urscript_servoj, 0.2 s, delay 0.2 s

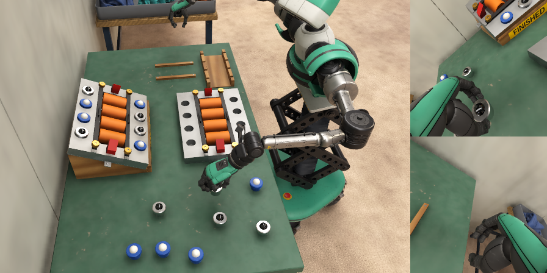R joints 113 76 -91 94 72 -69 36, 583 -440 141, 0 0 -100, 96 -27 0, 27, tips 14 25 124, 24 68 126, 6 67 126, -10 40 65, -21 39 59. L joints 79 90 -67 89 89 -54 1, 532 535 70, 1 0 -100, -100 -2 -1, 39, tips 15 -20 124, 24 -73 125, 7 -74 125, -10 -40 60, -21 -39 55. Torso joints 187. Base. Camera 657 1311 1061, -8 -71 -70, -99 12 0
servoj([1.9679, 1.3328, -1.5826, 1.6408, 1.2639, -1.2117, 0.6244]) # right
rq_move(183) # right
set_thumb([0.014, 0.025, 0.124]) # right
set_index([0.024, 0.068, 0.126]) # right
set_middle([0.006, 0.067, 0.126]) # right
set_ring([-0.010, 0.040, 0.065]) # right
set_little([-0.021, 0.039, 0.059]) # right
servoj([1.3869, 1.5643, -1.1653, 1.5526, 1.5569, -0.9374, 0.0111]) # left
rq_move(151) # left
set_thumb([0.015, -0.020, 0.124]) # left
set_index([0.024, -0.073, 0.125]) # left
set_middle([0.007, -0.074, 0.125]) # left
set_ring([-0.010, -0.040, 0.060]) # left
set_little([-0.021, -0.039, 0.055]) # left
set_torso([0.187])
set_base([0.000, 0.000, 0.0000])

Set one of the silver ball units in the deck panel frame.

set_ring([-0.010, 0.040, 0.066]) # right
servoj([1.4685, 1.4742, -1.1155, 1.7469, 1.4773, -1.0817, 0.1409]) # left
rq_move(190) # left
set_thumb([0.016, -0.041, 0.119]) # left
set_index([0.023, -0.062, 0.123]) # left
set_middle([0.006, -0.063, 0.122]) # left
set_ring([-0.010, -0.041, 0.057]) # left
set_little([-0.021, -0.040, 0.052]) # left
set_base([0.000, 0.000, -0.0003])
